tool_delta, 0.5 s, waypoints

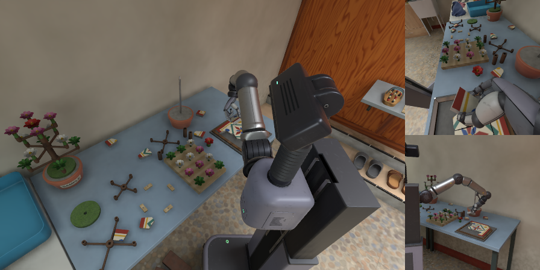R 211 723 888, 50 66 -57, -86 46 -22, 25, tips 12 13 105, 12 63 105, 6 38 53, -8 36 47. Base. Camera 867, 3 69 72, 100 -5 0

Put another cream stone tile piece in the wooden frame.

R472385569471456450485t501515498i502485497m500500500r500500500 B500500500
